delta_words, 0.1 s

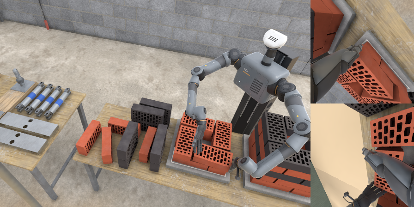R 368 1144 751, 39 3 -92, -33 94 -11, 26, tips 58 103 74, 33 142 97, 6 148 107, -22 144 97. L 491 1264 707, -73 45 52, -63 -74 -23, 33, tips 58 -103 74, 34 -147 90, 6 -157 96, -22 -149 90. Base. Camera 1455, 3 72 69, 100 -5 0

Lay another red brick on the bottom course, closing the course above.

R right 1 near 1 tipaway 0 open 1t500500500i500500500m500505494r500500500 L right 4 up 1 near 2 tipleft 1 close 8t500500499i499508510m500509511r501511513 B500500499
